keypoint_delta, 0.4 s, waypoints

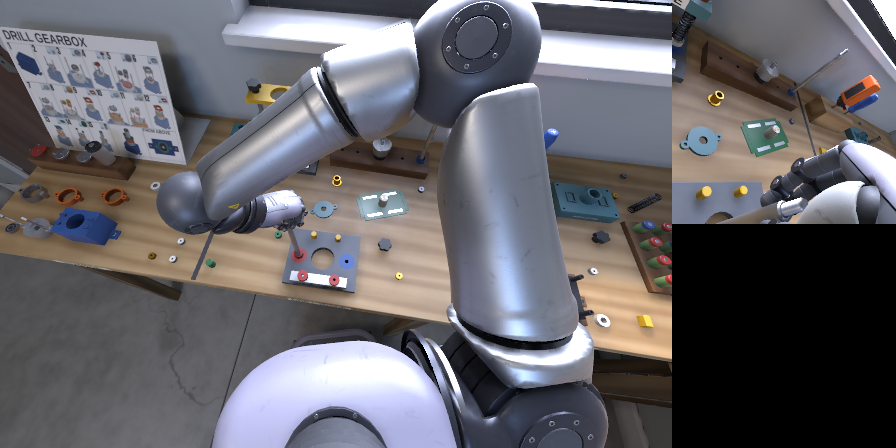R -89 431 222, 0 100 -1, 82 0 57, 2, tips 10 31 104, 20 48 104, 5 44 103, -8 36 48. Base. Head -6 63. Camera 617, 0 89 46, 100 0 0

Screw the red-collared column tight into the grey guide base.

R500499501502501520498500481t506515494i498493497m500497499r500500500 B500500500 E500499
